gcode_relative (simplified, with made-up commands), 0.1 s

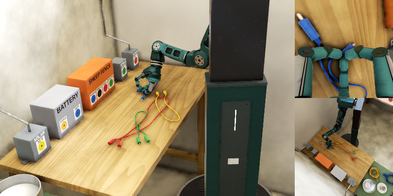R 261 417 8, 7 54 -84, 91 31 27, 8, tips 0 -13 137, 10 6 136, -11 6 137. Base. Camera -1570 235 983, 87 7 -49, 5 -100 -6

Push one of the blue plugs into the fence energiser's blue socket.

G91 G1 X0.0 Y0.0 Z0.0 A0.0 B0.0 C0.0 S0.0
